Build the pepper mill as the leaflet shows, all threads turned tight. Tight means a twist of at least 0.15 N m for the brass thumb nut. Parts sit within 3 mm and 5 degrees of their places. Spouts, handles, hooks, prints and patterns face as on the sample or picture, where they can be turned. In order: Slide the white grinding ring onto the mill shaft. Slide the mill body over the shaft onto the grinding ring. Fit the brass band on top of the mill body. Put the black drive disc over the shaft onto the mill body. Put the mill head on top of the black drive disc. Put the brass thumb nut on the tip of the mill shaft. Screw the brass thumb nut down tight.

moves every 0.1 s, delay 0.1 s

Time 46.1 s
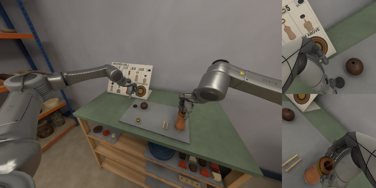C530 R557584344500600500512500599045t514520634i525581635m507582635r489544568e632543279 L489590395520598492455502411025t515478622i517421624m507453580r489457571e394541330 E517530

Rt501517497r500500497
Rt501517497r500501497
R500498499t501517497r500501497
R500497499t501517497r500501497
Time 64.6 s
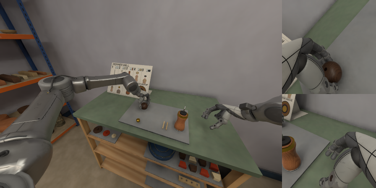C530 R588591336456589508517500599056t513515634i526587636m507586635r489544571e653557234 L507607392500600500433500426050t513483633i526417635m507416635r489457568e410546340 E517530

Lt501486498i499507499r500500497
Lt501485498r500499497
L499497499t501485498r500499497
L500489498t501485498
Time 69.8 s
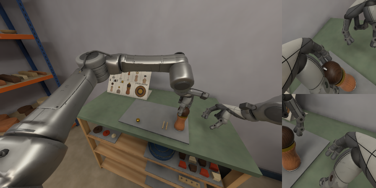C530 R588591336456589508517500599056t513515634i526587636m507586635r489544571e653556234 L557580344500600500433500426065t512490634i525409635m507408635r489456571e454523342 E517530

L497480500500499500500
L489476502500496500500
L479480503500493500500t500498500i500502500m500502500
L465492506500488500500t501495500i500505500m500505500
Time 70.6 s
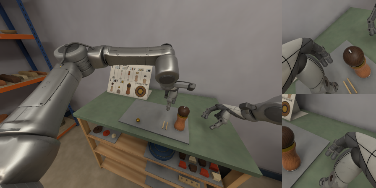C530 R588591336456589508517500599056t513515634i526587636m507586635r489544571e653557234 L537574349501600500455501411045t514480634i525419636m506419635r489456571e440516340 E517530

L447512510500481501500t500494499i500503499m500503499r500500499
L447512510500481501500t500499500i500503500m500503500r500500501
L448514509500481501500t501497500r500500501
L450519509500482501500t500498500i500501500m500501500
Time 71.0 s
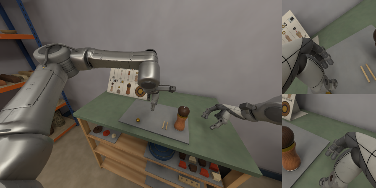C530 R588591336456589508517500599056t513515634i526587636m507586635r489544571e653557234 L516579353501600500480501402036t514475634i525424635m506424635r489456571e425517338 E517530

L453525508500483501500t501491499i500503499m500504499r500500497
L462535507500486501500t500499500i500501500m500501500r500501500
L472542504500490500500t500498500i500502500m500502500r500501500e490518502
L485539502500494500500t499504501i500499501m500498501r500500501
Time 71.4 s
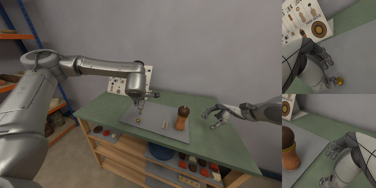C530 R588591336456589508517500599056t513515634i526587636m507586635r489544571e654557234 L499591356500600500502500400029t515471634i525426635m506426635r489457571e414521336 E517530

L494529500
L499516499
L499505499
hold
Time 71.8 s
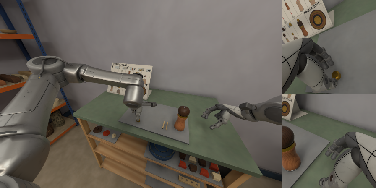C530 R588591336456589508517500599056t513515634i526587636m507586635r489544571e653557234 L496601357500600500505500400033t515474634i525425636m506425636r489457571e413527337 E517530

hold
R495500501501499504500 L499507499
R490501503501499508500 L499514499499500500500
R483503506502499513500 L499518499
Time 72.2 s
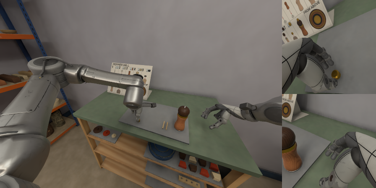C530 R587591337452588508516499599056t513515634i526587636m507586635r489544571e653557234 L496603357500600500505500400033t515474634i525425636m506425636r489457571e414527338 E517530

R478504507503499517500 L500515500t501497500i500503500m500502500
R473505508503498519500 L500509499t501494500i500506500m500506500
R469506508503498519500 Lt501494500i500507500
R462508509503499518500 L499499499t501495500i500507500m500506500
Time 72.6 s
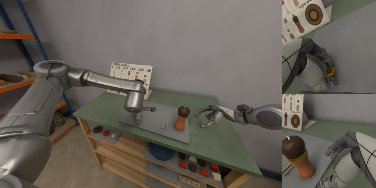C530 R577592340433574509514500599056t513515634i526587636m507586635r489544571e652566236 L496609357500600499505499400025t515470634i525429636m506428636r489457571e415531339 E517530

R457510509502499516500 Lt501495500m500505500
R460509507501499511500 Lt500496499i500503499m500502499
R468507505501500506500 Lt501491497i499505498m500503498r500500498
R482503501 Lt501487495i499507497m500505497r500500497
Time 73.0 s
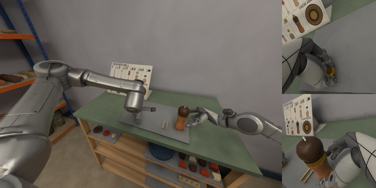C530 R561596344420560510512500599056t513515634i526587636m507586635r489544571e649579243 L496609357500600499505499400018t516467635i526433636m506432635r489457571e415531339 E517530

R493501499 Lt501487496r500500497
Lt501487496i499508497r500500497
Rt500502500i499498499m500499500 Lt501487496m500506498r500500497
Rt501505500i499494499m500495500 Lt501486496i498509498r500500497
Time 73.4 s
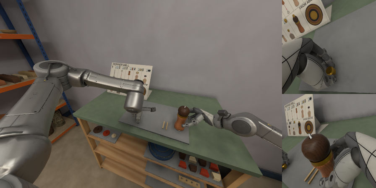C530 R558597344420559511513500599056t513515634i526587636m507586635r489544571e647581245 L496609357500600500505500400016t516465633i526433635m506433635r489457567e415531339 E517530

Rt501508500i500491500m500492500 Lt501486496r500499497
Rt502510500i500490500m500490500 Lt501485496r500499497
Rt502510500i500491500m500490500 Lt501485496i498509497r500499497
Rt500502500i500500499m500501500 Lt501485496
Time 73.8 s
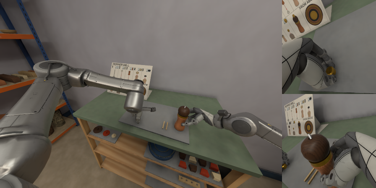C530 R558597344420559511513500599040t514522634i526578636m507578635r489544571e647581245 L496609357500600499505499400016t516465634i526433636m507434635r489456563e415531339 E517530

Rt500509498i499498499m500499499r500500497 Lt501485496r500499498
Rt501516496i499495498m499496497 Lt501485495
Rt501514497r500500497 L500498499t501485495r500498499
Rt501516497i499489499m500491498r500500497 L501489499500499500500t501485495
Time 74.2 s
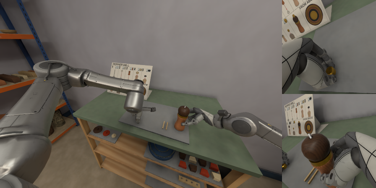C530 R558597344420559511513500599039t514524634i525579635m507579635r489544569e647581245 L496609357500600499505499400016t516465634i525433636m507433635r489454560e415531339 E517530

Rt501515497i499489499r500500497 L504480498500497500500t501485495
R499500499t501516496r500500497 L512476497500492500500t501485496
Rt501517496i499491498r500501497 L521477495500486501500t500485496
Rt501517496r500501497 L527477494500482501500t500485495
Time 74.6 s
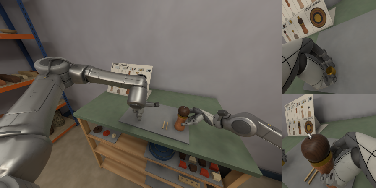C530 R558597344420559511513499599038t514523634i525578636m507578635r489544565e648581245 L500601356500600499513499401016t516465634i525433636m507433635r489453560e418528339 E517530

R500500499t501517496m499492498r500501497 L529477493501481500500t500485495
Rt501517496 L528478493501481500500t500485495e547486504
Rt501517496r500501498 L528478493500482500500t500485495e548477498
Rt501517496 L528478494500482500500t500485495e548469492
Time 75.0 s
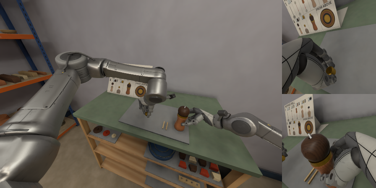C530 R558597344420559511513499599038t514523634i525578635m507577635r489545561e647581245 L511593354500600500539500408016t516465634i525433636m507433635r489453560e436523342 E517530

Rt501517497r500502499 L528478493500481500500t500485495e548467487
Rt500517497 L528478494500481500500t500485495e547469484
Rt500517496 L528478494500482500500t500485495e545471482
Rt500517496 L528477494500482500500t500485495e544473479
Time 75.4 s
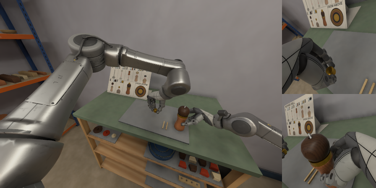C530 R558597344420559511513499599038t514523634i525578635m507578635r489547560e647581245 L523584351500600500562500421015t516465634i525433636m507433635r489453560e455510337 E517530

Rt500517496 L527477493500481500500t500485495e544476477
Rt500517496 L527477494500481500500t500485495e543480476
Rt500516496 L527478494501482500500t500485495e542484476
Rt500517496 L527478494501482499500t500485495e540491478
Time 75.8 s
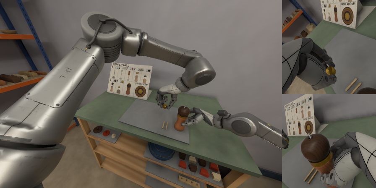C530 R558597344420559511513499599038t514523634i525578635m507578635r489547560e647581245 L535575349499600500581500441015t516465634i525433636m507433635r489453560e472499328 E517530

Rt500517496 L527478494500482499500t500485495e540495477
Rt500517496 L527479494500481500500t500485495e541497475
Rt500517496 L528481494500481500500t500485496i499510497e541504478
Rt500517496 L528484494501482499500t500485496
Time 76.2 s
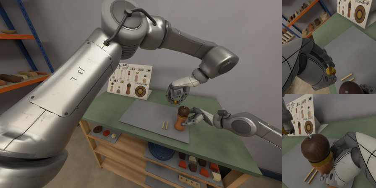C530 R558597344420559511513499599038t514523634i525578635m507577635r489547560e647581245 L546566346499600500593501464015t516465634i525433636m507433635r489453560e488496317 E517530

Rt500517496 L525491495500483499500t500485495
Rt500516496 L518503496500487500500t500485495
Rt500516496 L511512497500492500500t500485495i498509497
Rt500517497 L504511498t500486495
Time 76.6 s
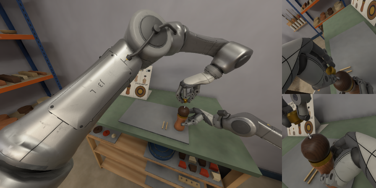C530 R558597344420559511513499599038t514523634i525577635m507577635r489547560e647581245 L556565345499600500599501485015t516465634i526434636m507433635r489453560e501502313 E517530

Rt500517497 L499504498500499499500t500485495
Rt500517497 Lt500485495
Rt500517496 L498499499t500485495
Rt500521495i499490498m500490497 Lt500483494i498511496m500507497
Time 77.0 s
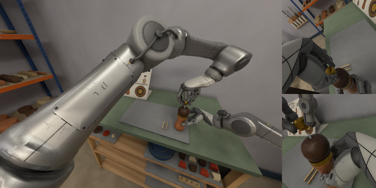C530 R558597344420559511513499599038t514523634i525578635m507577635r489547560e647581245 L557567344500600500599500487015t516465634i526434636m507433635r489453560e503504313 E517530

R499501499t501531490i499484496m499485495r500499501 L499501499500500501500t500481493i498512496
R499502499t502533490 L499502498t500480493m500508497
R499503499t502534489i498482495m499483494 L499502498500500501500t500480493
Rt502533489r500500499 L499502499500500501500t500480493i497512496
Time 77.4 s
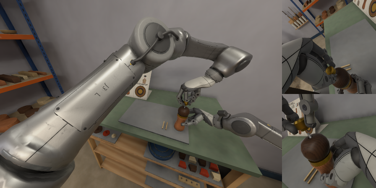C530 R558597344420559511513499599037t514524634i526577635m507577635r489546561e647581245 L557568344499600500599501487014t516464633i527434635m507434635r489453560e504505313 E517530

R498504500t502533489 Lt500480493
R498505500t502533489 Lt500480493
Rt502533489 Lt500481494
Rt502533489 Lt500481494
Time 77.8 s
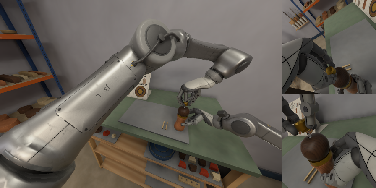C530 R558597345420558511513499599037t514524634i526577635m508577635r489546560e647581246 L557568344498600500599502487014t516464633i526434635m507434635r489453560e504506314 E517530

Rt502533489 Lt500481494
Rt502533489 Lt500482494m499507497
Rt502533489 Lt500483494i498511496
Rt502533489 L499500500500500501500t500484494
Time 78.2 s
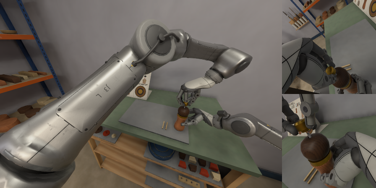C530 R558597345420558511513499599037t514524634i526577635m508577635r489546560e647581246 L557568344498600500599502487015t516465634i526434635m506434635r489453560e504506314 E517530

Rt502533489 L499501500500500502500t500484494m500506498
Rt502533489 Lt500482494
Rt502533489 Lt500479493i497512496m500507497
Rt502533489 Lt500478492i497513495m500508496
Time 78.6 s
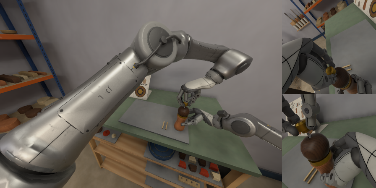C530 R558597345420558511513499599037t514524634i526577635m508577635r489546560e647581246 L557569345496600500599504487014t516465633i526434635m506434635r489453560e505507313 E517530

Rt502533489 Lt500479492
Rt502533489 Lt500479492m500508497
Rt502533489 Lt500478492
Rt502533489 L499500500500500501500t500478492
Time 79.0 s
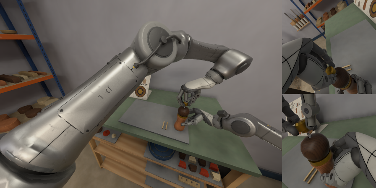C530 R558597345420558511513499599037t514524634i526577635m508577635r489546560e647581246 L557569345496600500599504487014t516464633i526434635m506434635r489453560e505507313 E517530

Rt502533489 L499502500t500478492
Rt502533489 L499504500t500479492
Rt502533489 L499504500t500479493
Rt502533489 L499503499t500480493e504503498
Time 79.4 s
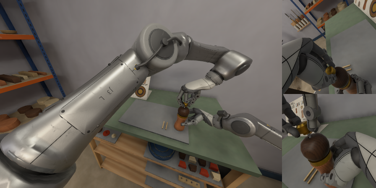C530 R558597345420558511513499599037t514524634i526577635m508577635r489546560e647581246 L557570345495600500599505487014t516464633i526434635m506434635r489453560e506508313 E517530

Rt502533489 L499502499t500480493e504502498
Rt502533489i498483496 Lt500480493i498512496m500507497
Rt502533489 Lt499481493
Rt502533489 L498499500t499481493
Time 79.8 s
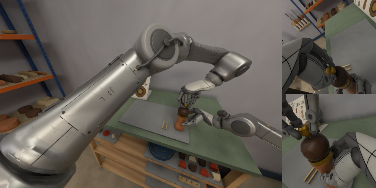C530 R558597345420558511513499599037t514524634i526577635m508577635r489546560e647581246 L557571345495600500599505487014t516464633i526434635m506434635r489453560e506508313 E517530

Rt502533489 Lt499482494
Rt502533489 L498494500t499481494
Rt502533489 L499491500t499481494
Rt502533489 L499492499t499481494
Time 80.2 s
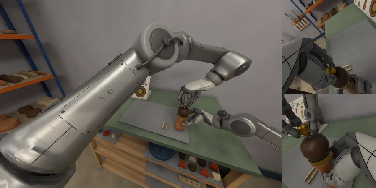C530 R558597345420558511513499599037t514524634i526577635m508577635r489546560e647581246 L557569345495600500599505487014t516465634i526434635m507434635r489453560e506507313 E517530

Rt502533489 Lt499481494m500506498
Rt502533489 Lt499482494i497511496
Rt502533489 Lt499483494
Rt502533489 Lt499484495m500506498
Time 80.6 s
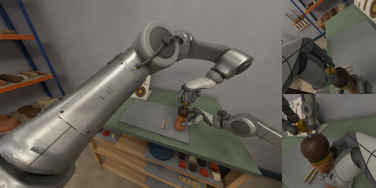C530 R558597345420558511513499599037t514524634i526577635m508577635r489546560e647581246 L557568344495600500599505487015t516465634i526434635m507434635r489453560e506507312 E517530

Rt502533489 L498501500t499484495
Rt502533489 L498503501t499484495i498511497
Rt502533489 L499504501t499484495m500505498
Rt502533489 L499505500t499484495
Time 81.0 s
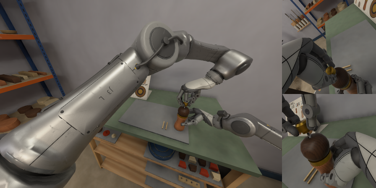C530 R558597345420558511513499599037t514524634i526577635m508577635r489546560e647581246 L557569345495600500599505487015t516465634i525434636m507434635r489453560e506507313 E517530

Rt502533489 L499505499t498485495i498510496
Rt502533489 L498504500t498486495m500504498
Rt502533489 L498502500t498487496i499509497
Rt502533489 Lt498486495i499510497
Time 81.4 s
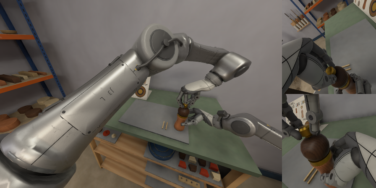C530 R558597345420558511513499599037t514524634i526577635m508577635r489546560e647581246 L557571345495600500599505487015t516465634i525434635m507434635r489453560e506508313 E517530

Rt502533489 Lt499481493i498511496m500506497
Rt502533489 Lt499480493i498512496m500507498
Rt502533489 Lt499479492i497513495m500508497
Rt502533489 Lt499477492i497514495m500509497
Rt502533489 L499500500500511500500t499480493i497512496m500507497
Rt502533489 L499499499500531500500t499482494i498511496m500506498
Rt502533489 L498498499500546500500t498484495i498510497m500505498e480466491
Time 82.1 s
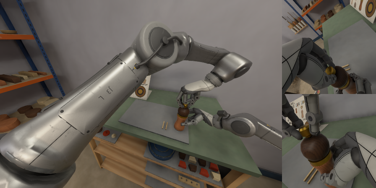C530 R558597345420558511513499599037t514524634i526577635m508577635r489546560e647581246 L557571345495600500597505477014t516465634i525434635m507434635r489453560e506507313 E517530

Rt502533489 L498498499500552500500t498485495
Rt502533489 L498498500500552500500t498486496i498509497m500504499
Rt502533489i498482495 L498498500500552500500t498486496
Rt502533489 L498498500500552499500t498486496i499509497e457479509
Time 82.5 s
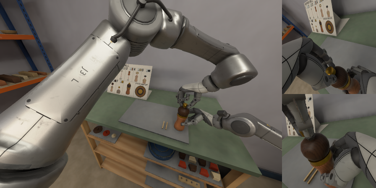C529 R558597345420558511513499599037t514524634i526577635m508577635r489546560e647581246 L557571345496600503557505418015t516465634i525434635m507434635r489453560e495493311 E517530

Rt502533489 L498498499499553499500t498486496
Rt502533489 L498498500499553499500t498486496
Rt502533489 L499499500500552499500t498486496i498508498
Rt502533489 L499499500500552499500t498486496e448512527
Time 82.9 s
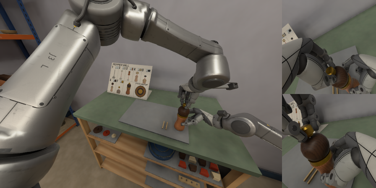C530 R558597345420558511513499599037t514524634i527577635m508577635r489546560e647581246 L557571345499600504485504401015t516466634i526435635m507434635r489453560e476487316 E517530

Rt502533489 L499499500499552499500t498486496
Rt502533489 L499499500499552499500t498487496m500503498
Rt502533489 L498499501499551499500t498488496i499507497
Rt502533489 L499499501499541499500t499494498i499504498m500502499
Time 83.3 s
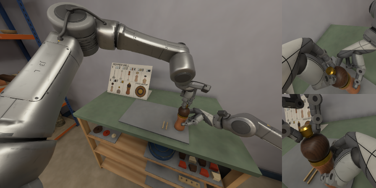C530 R558597345420559511513499599037t514524634i527577635m508577635r489546560e647581245 L557571344502600504422504437015t516465634i526434636m507433635r489453560e455495328 E517530

Rt502534489 L499498501499522500500t500499500i500501500m500501500
Rt502534489 L500496500498507501500t500501500i500499500m500500501
Rt502534489 L500495499498501503500i500499500m500499500
Rt502533489 L499497499497490503500m500499500
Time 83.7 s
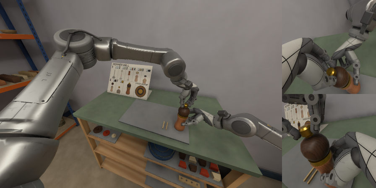C530 R558597345420559511513499599037t514524634i527577635m508577635r489546560e647581245 L557570345502600502408503462019t515468634i526433636m507433636r489453560e447507336 E517530

Rt502533489 L499498499498470502500t500500499i500499500m500499499e521466480
Rt503534489 L499499498499455501500t500503500i500496500m500495500
Rt503534489i497483496 L500498498501448500500t499505500i499493500m500494500r500502505
Rt503533489 L500500500501447500500t499503500i500495500m500496500r500503507e551467464
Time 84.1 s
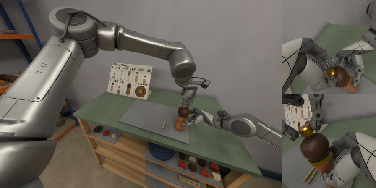C530 R558598345420559511513499599037t514524634i527577635m508577635r489546560e647581245 L557570344499600499433499426024t515470634i526430636m507429636r489453560e454496329 E517530

Rt503533489 L500500501501446501500t500501500i500498500m500499500r500503507
Rt503533489 L499499500501446501500r500501506
Rt503533489 L499499500501446501500i500501500
Rt503533489 L499500500501447501500e552506480
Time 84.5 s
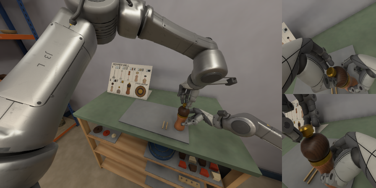C530 R558597345420558511513499599037t514524634i526577635m508577635r489546560e647581246 L557569344500600499502499400029t515472634i526426636m507426636r489457570e474486317 E517530

Rt503533489 L499500500501447501500r500500501
Rt503533489 L499499500501447501500
Rt503533489 L499500500500447501500
Rt503533489 L499501500500447501500
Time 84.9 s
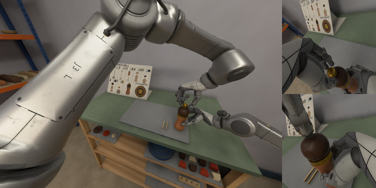C529 R558597345420558511513499599037t514524634i526577635m508577635r489546560e647581246 L557569345501600500569499428029t515472634i526427636m507427636r489456571e492490310 E517530

Rt503533489 L499501500500447501500
Rt503533489 L499500500500456501500t500498500i500504500m500504500e521539512
Rt503533489 L499500500500476500500t501496501i500506500m500506500
Rt503533489 Li500506500m500506500
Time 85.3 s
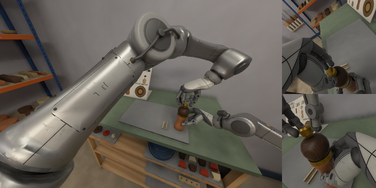C530 R558597345420558511513499599037t514524634i526577635m508577635r489546560e647581246 L557569345500600500599500485025t515471634i526429636m507429636r489456571e503503312 E517530

Rt503533489 L498500498500500500500t501496500i500504500m500501500
Rt503533489 L499500499499510500500m500502499
Rt503533489 L499500499499529500500t501494498i499504498m500504498r500500499
Rt503533489 L499500499500545500500t501489496i498507497m500506497r500500497
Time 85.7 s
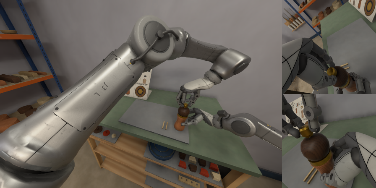C530 R558597345420558511513499599037t514524634i526577635m508577635r489546560e647581245 L557570345500600499597499478019t516467634i526432636m507431636r489456571e503504313 E517530

Rt503533489 L498499499501552500500t501487496i498508497m500507497
Rt502533489 L499498499500553500500t501488497r500500497e468472500
Rt502533489 L499498499500553500500t500489497r500500497
Rt502533489 L498498499500552499500t500489497r500500497
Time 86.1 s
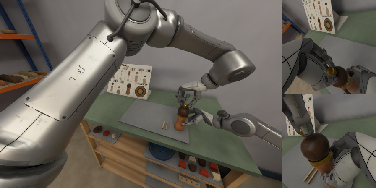C530 R558597345420558511513499599037t514524634i526577635m508577635r489546560e647581246 L557570345499600499558500418016t516465634i525433635m507433635r489456567e493493312 E517530

Rt502533489 L498498499500552499500t500489496r500500497
Rt502533489 L498499500500552499500t500489496r500499497e452498519
Rt502533489 L499499500500552500500t500489497r500499497
Rt502533489 L499498499499552500500t500489497i499507498
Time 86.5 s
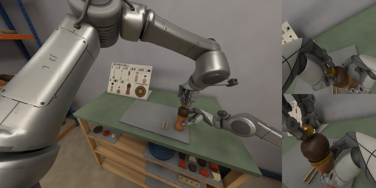C530 R558597345420558511513499599037t514524634i526577635m508577635r489546560e647581245 L557570345499600500487500401016t516466633i525433635m507433635r489456563e475488318 E517530

Rt502533489 L498499500499553499500t500488497r500499498
Rt502533489 L498499500499553499500t500488497e453535533
Rt502533489 L498499500499552499500t500488497r500499499
Rt502533489 L499498500499543499500t500494498i499504499m500503499
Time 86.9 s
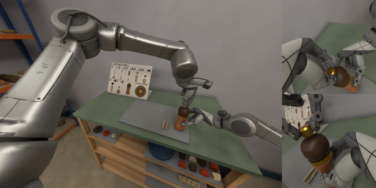C530 R558597345420559511513499599037t514524634i526577635m508577635r489546560e647581245 L557570344498600501423499436016t516465634i525433635m507433635r489455561e455497330 E517530

Rt502533489 L499498501499523499500t500499500i500501500m500501500r500500501
Rt502533489 Lt500501500i500499500m500499500r500501501
Rt502533489 L499499499500501500500
Rt502533489 Lt500500499i500499500m500499500
